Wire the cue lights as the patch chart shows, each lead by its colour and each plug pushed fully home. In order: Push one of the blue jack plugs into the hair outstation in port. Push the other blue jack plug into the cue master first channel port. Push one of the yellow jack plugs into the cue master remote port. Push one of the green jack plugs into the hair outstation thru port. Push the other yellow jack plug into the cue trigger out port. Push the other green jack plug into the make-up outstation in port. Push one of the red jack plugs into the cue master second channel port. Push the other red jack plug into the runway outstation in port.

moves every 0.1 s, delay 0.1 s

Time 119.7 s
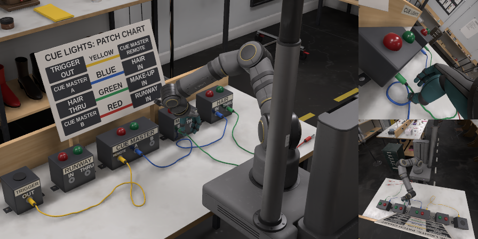C531 R515767667495600501579504562026t512520604i518558605m504559605e561679631

R552490493500518500500
R556497500499523499500e529489495
R557499503499524499500e529493496
R557500504499525499500
R557500504500524500500
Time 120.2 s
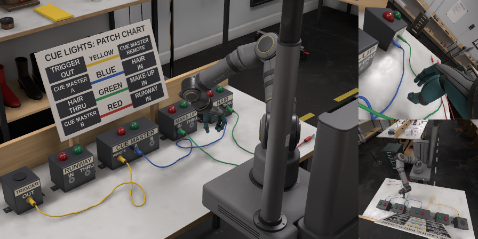C531 R536765667495600502593504536026t512520604i518558605m504559605e574673628

R557500503500524500500
R556500503500524500500
R556500504499524499500
R556500504499524499500
R556500503499524500500e524499493
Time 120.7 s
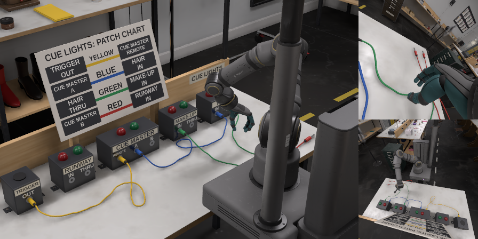C531 R561765668496600503600504500026t512520604i518558605m504559605e584670624

R557499503500524500500e525500492
R557499503500524500500
R556500504500524499500
R556500504500524499500
R556500504500524499500
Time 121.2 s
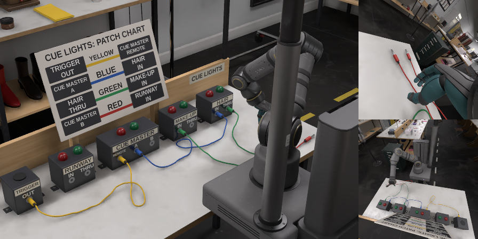C531 R585765669498600505593504465026t512520604i518558605m504559605e594670621

R556500503500524500500
R556500503500524500500
R554503503500523500500
R550507503500521499500
R537512502500515499500
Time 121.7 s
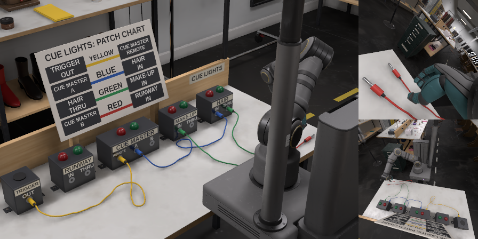C531 R609766671499600505575504434026t512520604i518558605m504559605e601675620

R522516502500509499500
R509515501500504500500
R503511501
R500506500
hold
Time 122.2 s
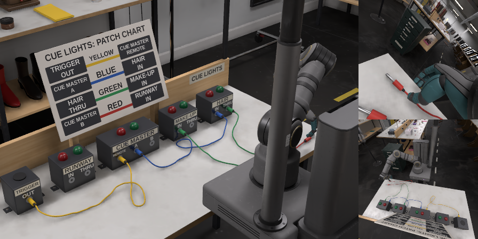C531 R615772671500600505570503428026t512520604i518558605m504559605e604680622

R499501500
hold
hold
R503506504
R506512507e504514505
R508519509
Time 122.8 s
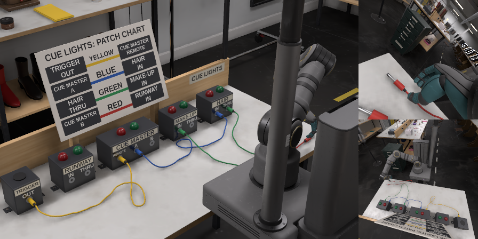C531 R616774672500600505570503428026t512520604i518558605m504559605e604682623

R507522509
R505522506
R502518503501500499500
R501511501
hold
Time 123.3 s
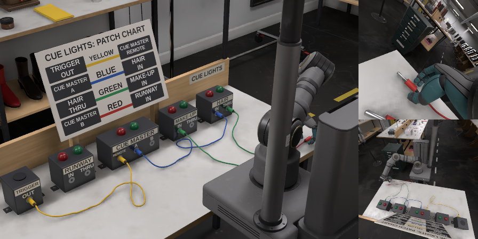C531 R618782674500600505570503428026t512520604i518558605m504558605e605688626

hold
R499502501t500502500i500499501m500499501
Rt500505500i500497501m500497501
Ri500496500m500496500
Rt500504500i500494500m500495500
Rt500504500i500493499m500495500
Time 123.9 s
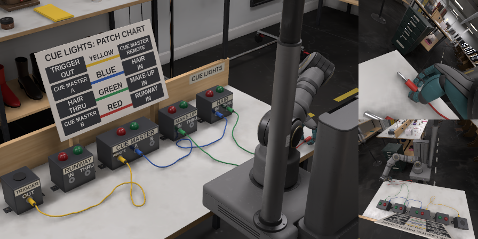C531 R619782674501600505570503428020t513524604i518557606m503555605e604689626

R498502501500500501500m500496500
Rt500504500i500493499m500495500
Rt500504500i500495500m500496500
Rt500499500i500501500m500496500
Rt500503499i500498499m500500499
